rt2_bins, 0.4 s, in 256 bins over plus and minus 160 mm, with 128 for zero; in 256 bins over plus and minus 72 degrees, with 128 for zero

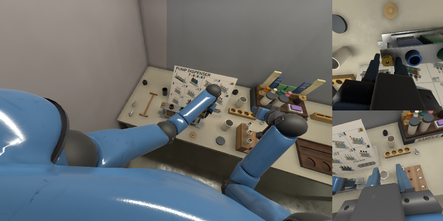R 541 -311 1124, 71 -3 -70, -4 -100 0, 40. L 566 -78 937, 0 -1 -100, 30 95 -1, 37. Base. Head 18 58. Camera 96 21 1653, 50 16 -85, 31 -95 0

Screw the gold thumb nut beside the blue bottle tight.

0 128 128 128 128 128 128 146 128 128 127 128 128 217 154 128 128 128 128 128
